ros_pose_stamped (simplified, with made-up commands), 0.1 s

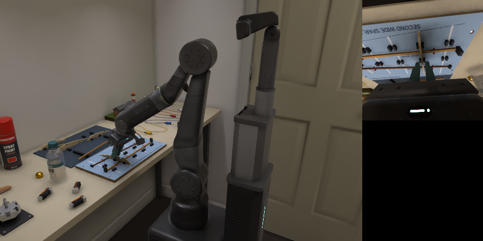R 417 -17 41, 42 -1 -91, 3 100 0, 13. Base. Camera -333 798 617, 44 -82 -37, -88 -48 1
pose: {position: {x: 0.4174, y: -0.0166, z: 0.0415}, orientation: {x: 0.015, y: 0.976, z: -0.004, w: 0.217}}
gripper: {position: 0.0133}
base: {forward: 0.0000, left: 0.0000, turn_left: 0.000}

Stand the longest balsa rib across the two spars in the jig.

pose: {position: {x: 0.4352, y: -0.0181, z: 0.0584}, orientation: {x: 0.061, y: 0.974, z: -0.014, w: 0.217}}
